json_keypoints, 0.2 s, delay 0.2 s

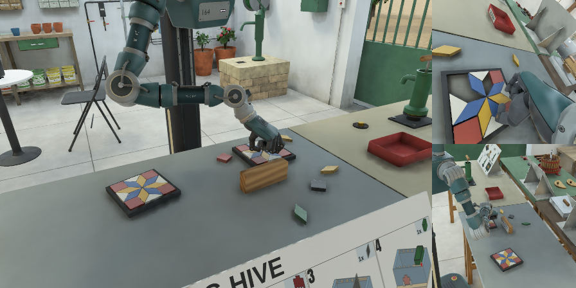R 392 -29 828, -2 2 -100, 87 50 -1, 18, tips 17 24 106, 17 70 108, 6 44 74, -10 40 66, -21 39 58. Base. Camera 956 -732 1312, -68 59 -45, 67 75 -3
{"arm": {"points": [394.4, -31.5, 948.1, 375.1, -38.3, 828.3, 407.9, -19.4, 827.9], "thumb": [16.7, 24.0, 106.4], "index": [16.8, 70.1, 107.6], "middle": [6.3, 43.5, 74.0], "ring": [-10.1, 40.2, 65.6], "little": [-21.3, 39.2, 57.9]}, "base": [0.0, 0.0, 0.000]}

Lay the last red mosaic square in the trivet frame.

{"arm": {"points": [347.8, -69.4, 979.0, 323.6, -78.0, 859.1, 370.0, -57.6, 859.0], "thumb": [15.8, 15.3, 107.4], "index": [15.9, 78.9, 107.6], "middle": [6.3, 43.7, 74.4], "ring": [-10.1, 40.1, 66.1], "little": [-21.1, 39.3, 58.7]}, "base": [0.0, -0.1, 0.000]}
